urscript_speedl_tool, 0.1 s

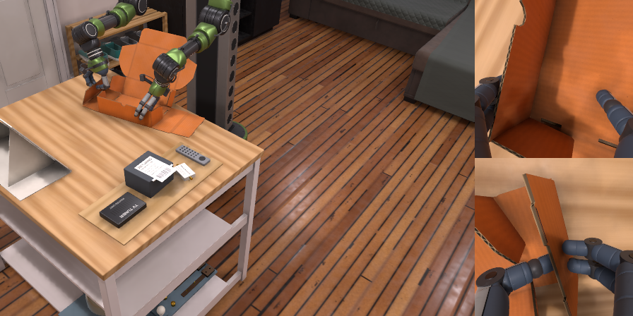R -514 1004 1643, -13 99 0, -84 -11 53, 2, tips 0 0 126, 12 17 130, -12 21 130. L -301 1013 1516, -48 86 -18, 22 32 92, 101, tips 0 62 145, 12 -55 147, -12 -58 146. Base. Camera 1051, 4 63 78, 100 -6 0

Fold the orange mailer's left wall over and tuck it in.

speedl(in_tool([0.004, -0.007, -0.090, 0.12, -0.01, -0.01]), a=5) # right
rq_move(254) # right
set_thumb([0.000, 0.000, 0.000]) # right
set_index([0.000, 0.000, 0.000]) # right
set_middle([0.000, 0.000, 0.000]) # right
speedl(in_tool([0.000, 0.000, 0.000, 0.00, 0.00, 0.00]), a=5) # left
rq_move(56) # left
set_thumb([0.000, 0.000, 0.000]) # left
set_index([0.000, 0.000, 0.000]) # left
set_middle([0.000, 0.000, 0.000]) # left
set_base([0.000, 0.000, 0.00])
